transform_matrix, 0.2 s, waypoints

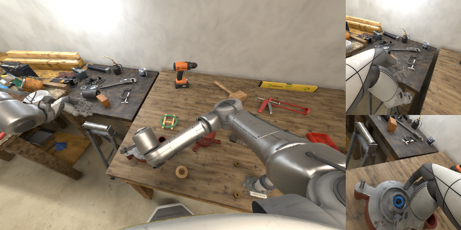R 468 100 85, -4 3 -100, 98 18 -3, 41, tips 12 11 130, 16 90 131, 7 47 80, -11 44 71. L 580 322 265, 27 -58 -77, -91 -42 0, 34, tips 14 -26 134, 26 -76 135, 7 -76 136, -11 -43 71. Base. Camera 133 -8 690, 65 -9 -76, -14 -99 0
right matrix: -0.176 0.984 -0.037 0.468 0.984 0.177 0.034 0.100 0.040 -0.030 -0.999 0.085; gripper: 0.041; thumb: 0.012 0.011 0.130; index: 0.016 0.090 0.131; middle: 0.007 0.047 0.080; ring: -0.011 0.044 0.071
left matrix: 0.323 -0.907 0.271 0.580 -0.697 -0.421 -0.580 0.322 0.640 -0.001 -0.768 0.265; gripper: 0.034; thumb: 0.014 -0.026 0.134; index: 0.026 -0.076 0.135; middle: 0.007 -0.076 0.136; ring: -0.011 -0.043 0.071
base: 0.000 0.000 0.000

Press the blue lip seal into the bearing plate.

right matrix: -0.176 0.984 -0.035 0.468 0.984 0.177 0.034 0.100 0.040 -0.028 -0.999 0.087; thumb: 0.013 0.012 0.130; index: 0.017 0.091 0.132; middle: 0.007 0.047 0.079
left matrix: 0.323 -0.907 0.270 0.580 -0.697 -0.421 -0.580 0.322 0.640 -0.001 -0.768 0.265; index: 0.026 -0.076 0.136; ring: -0.011 -0.044 0.070
